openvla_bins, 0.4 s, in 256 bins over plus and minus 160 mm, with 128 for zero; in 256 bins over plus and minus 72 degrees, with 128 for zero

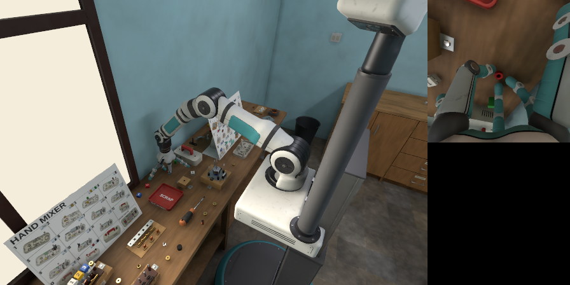R -267 161 1340, -1 80 60, -45 -54 71, 29, tips 0 -23 146, 113 -36 129, 13 18 146, -13 19 147, -113 -37 129. Base. Camera 958, 2 -80 -60

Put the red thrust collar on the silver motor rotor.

128 132 131 128 128 128 40 128 131 128 128 128 128 126 126 128 129 126 128 128 128 128 128 128 128
